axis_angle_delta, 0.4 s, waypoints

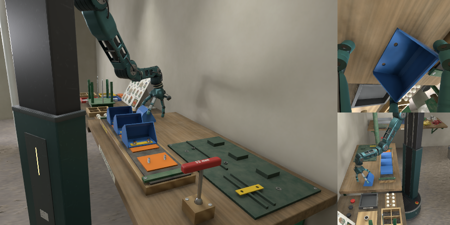R 542 21 901, -27 21 -94, -74 58 34, 148, tips 0 -84 153, 74 43 152, -74 42 152. Base. Camera -544 -682 1242, 85 45 -26, 48 -88 4

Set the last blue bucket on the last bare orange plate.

position: 0.0 0.0 0.0; rotation: -0.76 -0.65 -0.11 0.1; gripper: 14.1; thumb: 0.0 0.9 0.1; index: -0.5 -0.3 0.2; middle: 0.5 -0.3 0.2
base: 0.0 0.0 0.0
